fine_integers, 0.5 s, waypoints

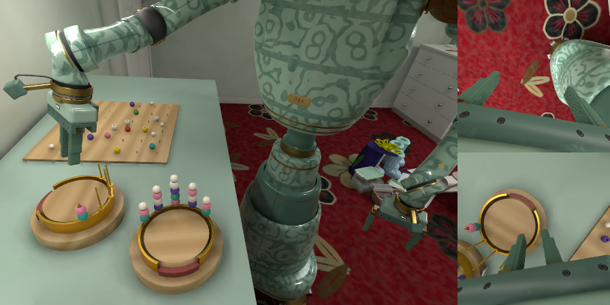R 589 -331 940, 27 -5 -96, -18 -98 0, 27. L 88 354 655, -1 1 -100, 0 -100 -1, 110. Base. Camera 803 160 1282, -72 -39 -57, -53 85 8
58924,-33131,93972,30726,-2743,4276,2670,8826,35394,65513,-31362,12,81,11000,0,0,0

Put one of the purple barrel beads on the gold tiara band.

49990,-48850,88101,29223,-9625,2414,2670,8822,35391,65517,-31354,14,84,11000,14,-14,2
